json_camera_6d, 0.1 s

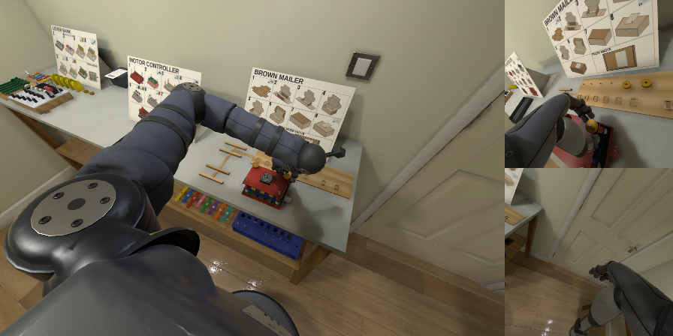R 545 275 151, 0 64 77, 62 -60 50, 96, tips 15 -12 123, 21 106 124, 4 106 125, -13 107 122, -28 104 102. L 121 27 666, 2 65 76, 30 72 -63, 30, tips 15 -24 124, 24 -70 125, 6 -69 125, -10 -40 66, -21 -39 60. Base. Head 38 50. Camera 623, 0 -64 -77
{"right": {"position": [0.545, 0.275, 0.151], "rotation": [-0.784, -0.479, 0.395, 0.621, -0.604, 0.500], "gripper": 0.096, "thumb": [0.015, -0.012, 0.123], "index": [0.021, 0.106, 0.124], "middle": [0.004, 0.106, 0.125], "ring": [-0.013, 0.107, 0.122], "little": [-0.028, 0.104, 0.102]}, "left": {"position": [0.121, 0.027, 0.666], "rotation": [0.955, -0.234, 0.183, 0.297, 0.719, -0.629], "gripper": 0.030, "thumb": [0.015, -0.024, 0.124], "index": [0.024, -0.070, 0.125], "middle": [0.006, -0.069, 0.125], "ring": [-0.010, -0.040, 0.066], "little": [-0.021, -0.039, 0.060]}, "base": [0.000, 0.000, 0.000], "head": [0.670, 0.880]}

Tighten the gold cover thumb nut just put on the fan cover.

{"right": {"position": [0.544, 0.275, 0.151], "rotation": [-0.784, -0.478, 0.395, 0.621, -0.605, 0.499], "gripper": 0.096, "thumb": [0.015, -0.012, 0.123], "index": [0.021, 0.106, 0.124], "middle": [0.004, 0.106, 0.125], "ring": [-0.013, 0.107, 0.122], "little": [-0.028, 0.104, 0.102]}, "left": {"position": [0.121, 0.027, 0.666], "rotation": [0.955, -0.231, 0.187, 0.297, 0.718, -0.629], "gripper": 0.030, "thumb": [0.015, -0.024, 0.124], "index": [0.024, -0.070, 0.125], "middle": [0.006, -0.070, 0.125], "ring": [-0.010, -0.041, 0.066], "little": [-0.021, -0.039, 0.059]}, "base": [0.000, 0.000, 0.000], "head": [0.667, 0.880]}
